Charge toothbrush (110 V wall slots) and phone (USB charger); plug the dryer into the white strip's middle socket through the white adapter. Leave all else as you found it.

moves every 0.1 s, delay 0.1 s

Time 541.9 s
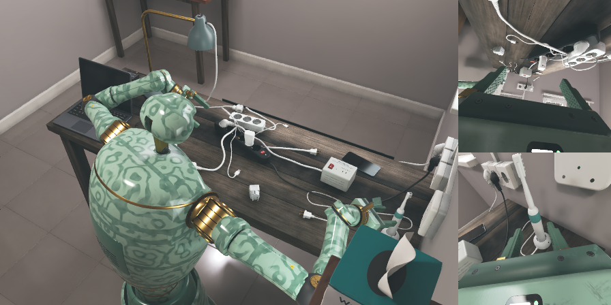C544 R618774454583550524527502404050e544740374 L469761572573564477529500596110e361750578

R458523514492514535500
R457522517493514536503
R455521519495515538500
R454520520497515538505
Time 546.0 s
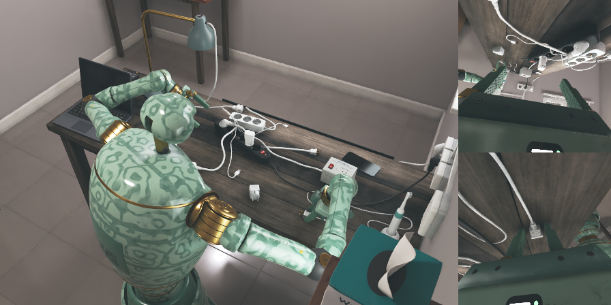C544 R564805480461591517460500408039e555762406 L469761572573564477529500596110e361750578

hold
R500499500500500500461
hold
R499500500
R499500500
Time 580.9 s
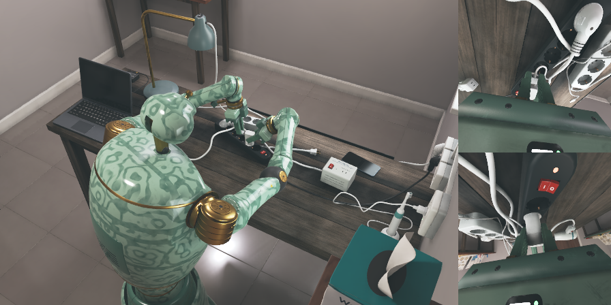C544 R515790569436571530457500410026e530758483 L506783573515598491544501590014e431760580

hold
hold
L502499498
L505499497
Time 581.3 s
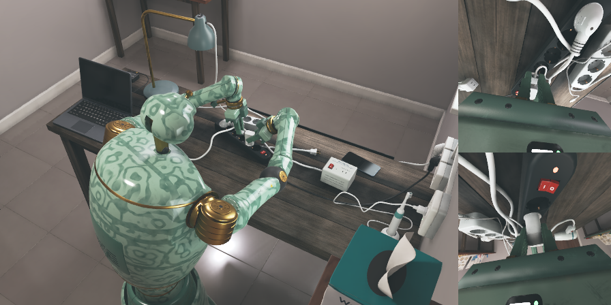C544 R515790569437571530457500410026e530758483 L506783573516598491544501590014e431760580

L507499496
L507499496
L507499496
L507499496
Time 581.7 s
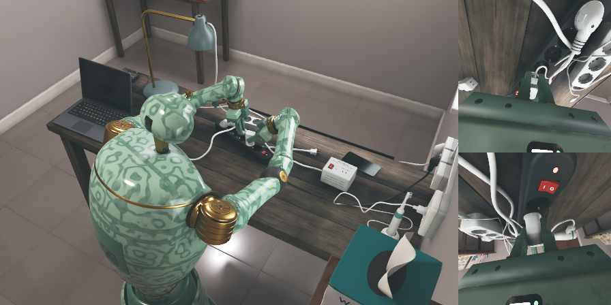C544 R515790569436571530457500410026e530758483 L507783572515599492544501590014e433759580

L506499496
L505499496
L505499496
hold
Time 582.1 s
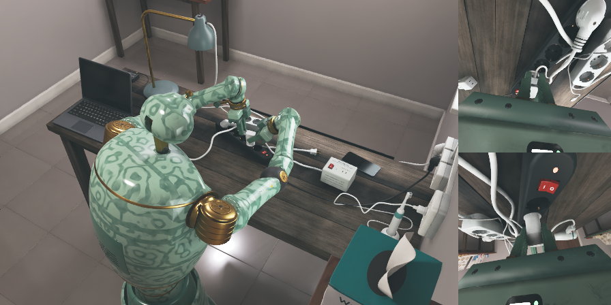C544 R516790569437571530457500410026e530758483 L509783572515599492544501590014e434759579

hold
hold
R497499501500500500500 L502499497
R499499500500500500518 L500499498499500498520
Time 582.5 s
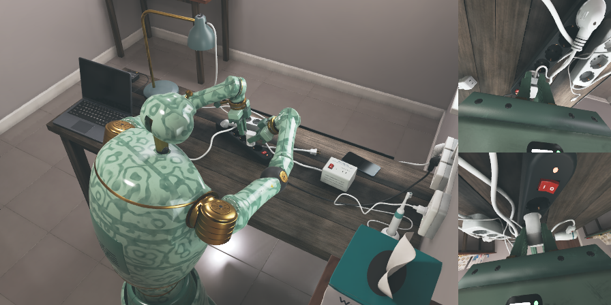C544 R516790568437571530457500410026e530758483 L509783572515599492544501590014e434759579

hold
R500499500
L499500500
hold
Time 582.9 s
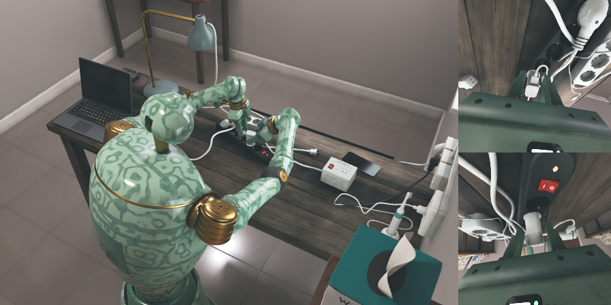C544 R516789569436571530457500410044e530758483 L509783571516598491544501590034e434759579

hold
hold
R507492496 L498490500
R514483493 L497481501
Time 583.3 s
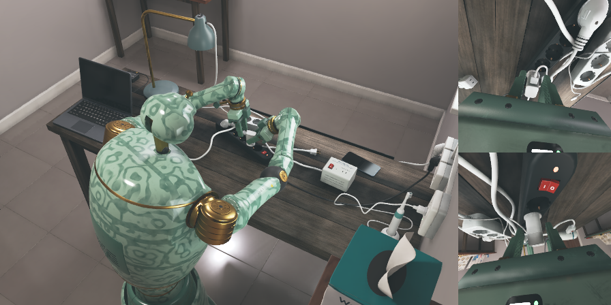C544 R516789569437571530457500410044e530757483 L509783572516598491544501590034e433759580

R517473491 L496471502
R514467490 L493467501
R505458490500498500500 L485470499
R492452488500495500500 L474478495
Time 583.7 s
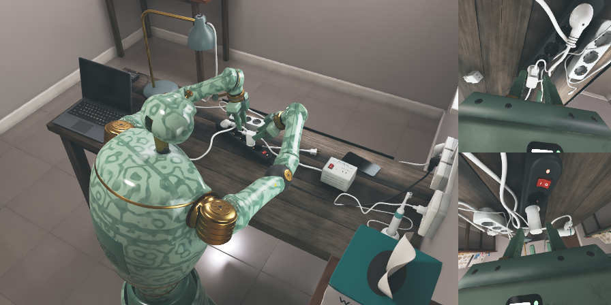C544 R523778565437571531456500410044e535751481 L506771572517598491544501590034e431749584

R478450481500492500500 L460488491e466493512
R468455473500490500500 L449496488e456499512
R458467464500490500500 L448499487e454500510
R452480459499490500500 L453500488
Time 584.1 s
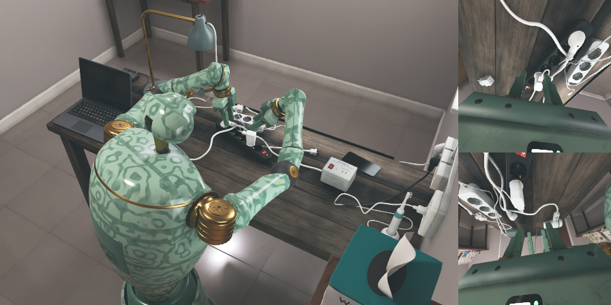C544 R513758557434571524467501406044e540748477 L489767569517598492543500590034e415747589

R449488456499490501500 L461500490
R449489456499490501500 L469500491
R451490457499491501500 L478500494
R454490460499491501500 L486500496
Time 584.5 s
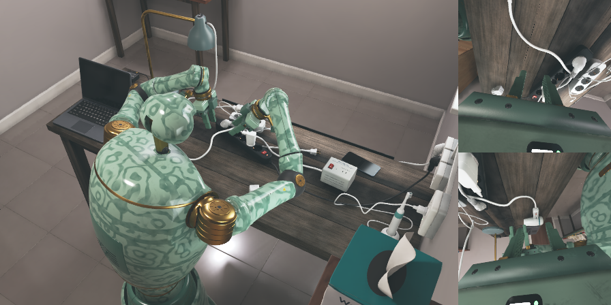C544 R492752540432571515479501402044e544752471 L474767566517598491544501590034e402746590

R461492467499492501500 L493500498
R469493474499494501500 L498500499
R479495481500496501500
R487496488500497501500e497502503
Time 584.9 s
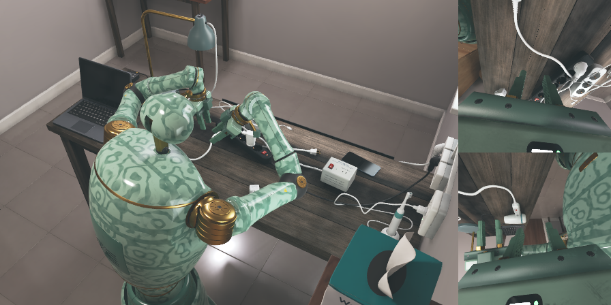C544 R477749527430571509488500401044e544752471 L472767565517598491544501590034e400745590

R493498494
hold
hold
hold
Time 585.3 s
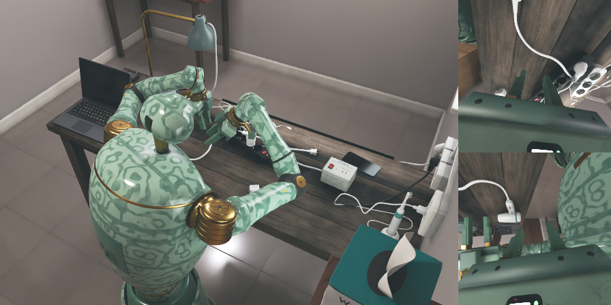C544 R474749525430571507490500401044e543752471 L472767565516598491544501590034e400745590

B500500498
B501499492
B503498482
B504496472
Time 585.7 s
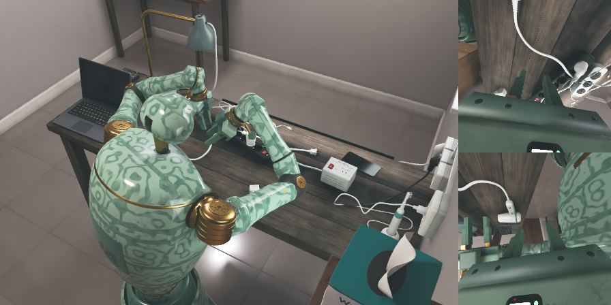C544 R476749525430571508488500401044e544752469 L473767564516598490545501589034e405745591

B505495463
B506494454
B507494445
B507493439
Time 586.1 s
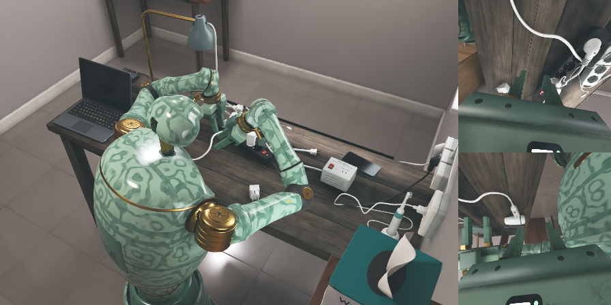C544 R487749518431571516477500403044e549752453 L490767558515598489555501583034e426745592

B508491432
B509490427
B510490422
B511490419
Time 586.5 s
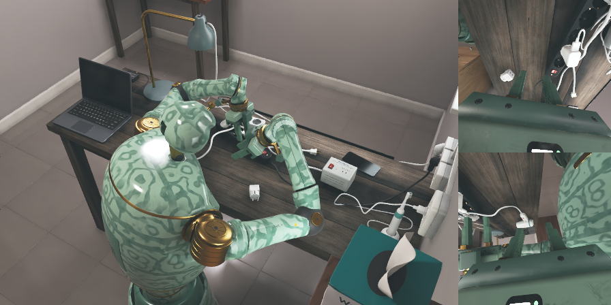C544 R505749503436571530457500409044e552752426 L515767542512598486571501571034e461745588

B511489417
B510489416
B510489416
B510489417
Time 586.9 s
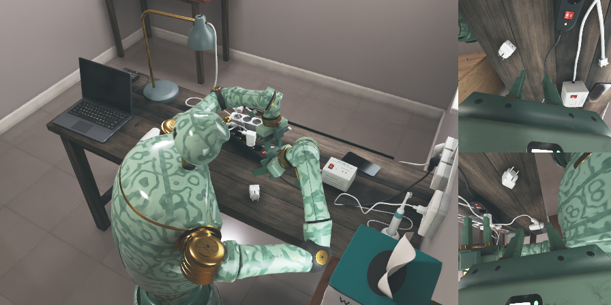C544 R521749482445571545437500422044e548752395 L540767517508598483586501551034e499745574

B510490420
B510491425
B509491429
B508491434
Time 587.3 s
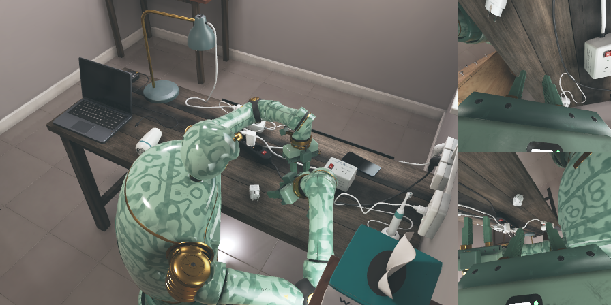C544 R531749458457571556421500439044e539752368 L558767488504598482595501531034e530745554

B508492442
B507494449
B505495458
B504496467
